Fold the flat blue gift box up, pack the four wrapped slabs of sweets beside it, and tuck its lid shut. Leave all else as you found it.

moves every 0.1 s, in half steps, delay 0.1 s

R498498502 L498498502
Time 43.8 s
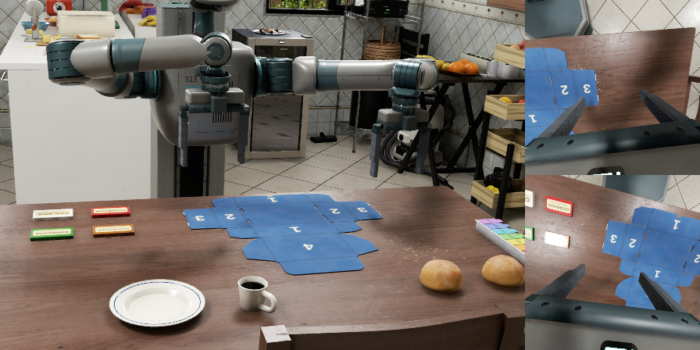C519 R474630635500600500594500535128e390574641 L594647688500600500594500534128e618593768

B498504499
B493515497
B485529493
B479542490
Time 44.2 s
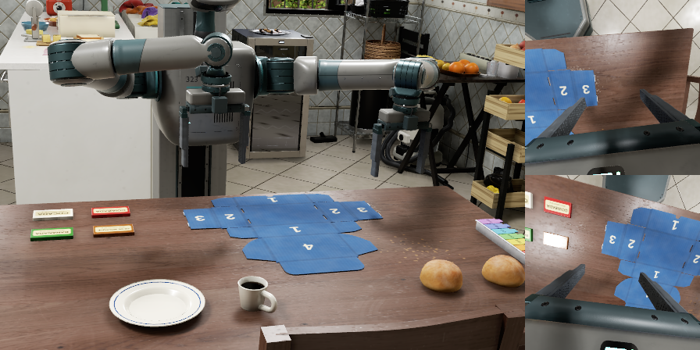C519 R476630637500600500594500534128e392574643 L596647689500600500594500534128e620593770

B476550489
B475552489
B476548489
B481539491
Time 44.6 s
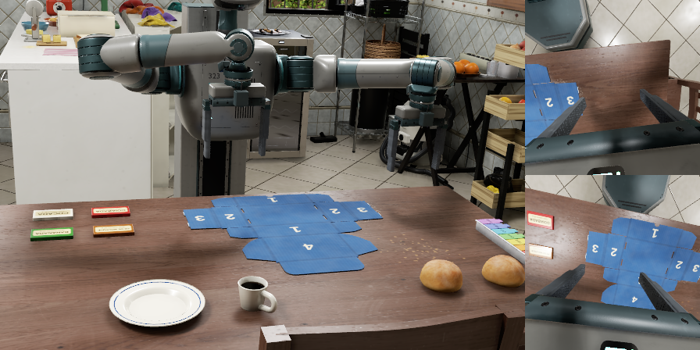C519 R488629654500600500595500531128e402574661 L610648702500600500595500531128e635593780

B487527494
B494512497
hold
hold
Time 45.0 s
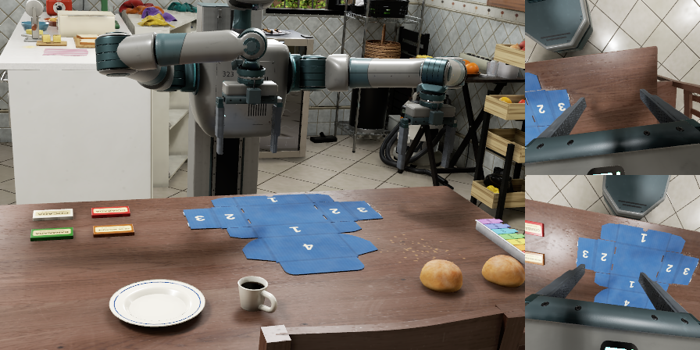C519 R494629661499600500596501529128e409574672 L616648707500600500596500529128e644593786

hold
hold
hold
hold
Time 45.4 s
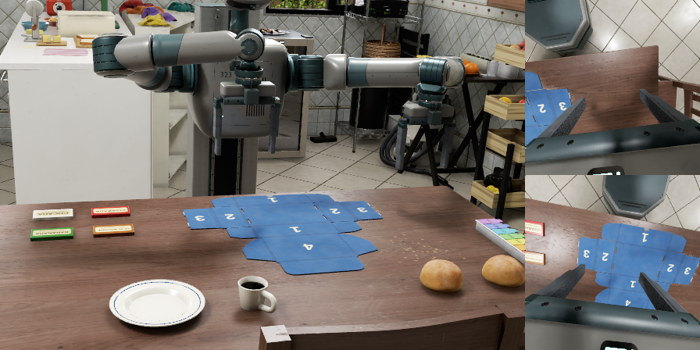C519 R493630660500600500596500529128e409574671 L615648707500600500596500529128e644593786

hold
hold
hold
R501500506502500498500
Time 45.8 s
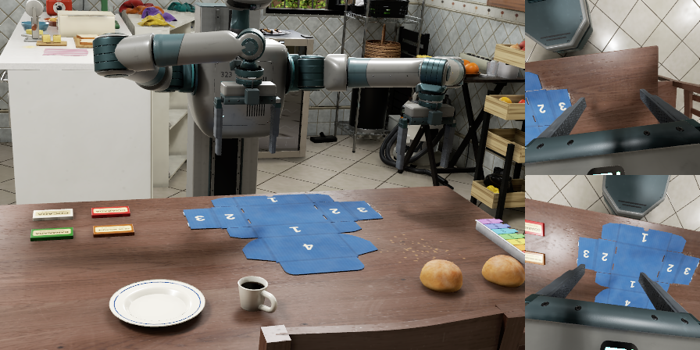C519 R493630660500600500596500529128e409574671 L615648707500600500596500529128e644593786

R506502511505500497500
R512506519508502493500
R521512527512502490500e505510497
R529516537517504487500e503512497
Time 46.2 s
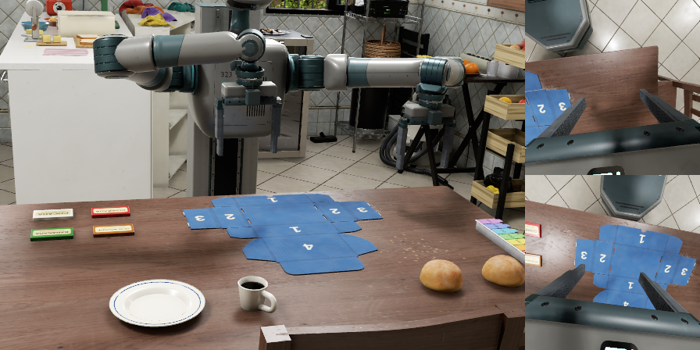C519 R494630662502600503596498529128e409575671 L615648707500600500596500529128e644593786

R537516547522506484500e505516495
R542516559529508482500e506522493
R550516569533510479500e504528493
R557514576538512478500e504530493
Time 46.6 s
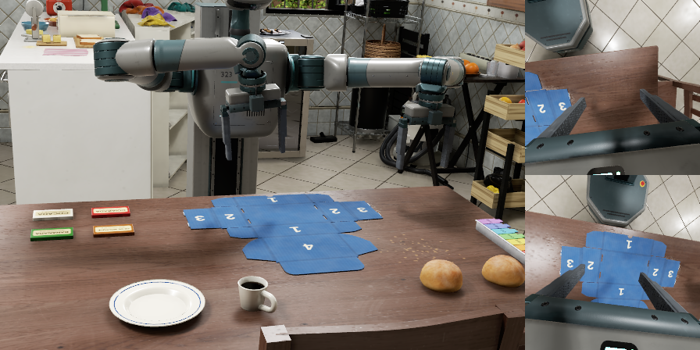C519 R500633669510598515596487525128e410577670 L615648707500600500596500529128e644593786

R564510582542514475500e504534493
R571500587549518474500e506540491
R576490591553522473500e506542491
R582480592559528472500e506544491
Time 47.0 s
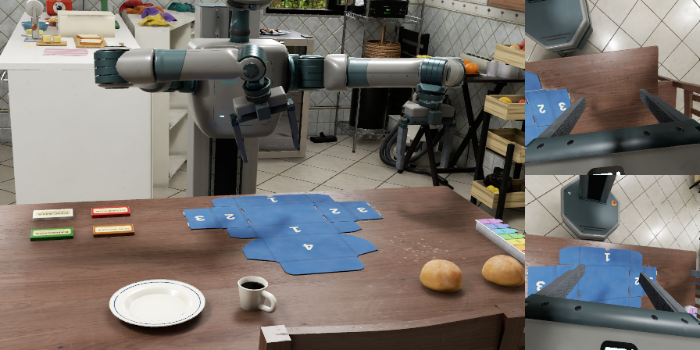C519 R511635682524590535595470512128e410581669 L615648707500600500596500529128e644593786

R585470586563532473500e502548492
R589458579569536474500e502552492
R592446567575540476500e504554493
R595438554581546477500e499558494
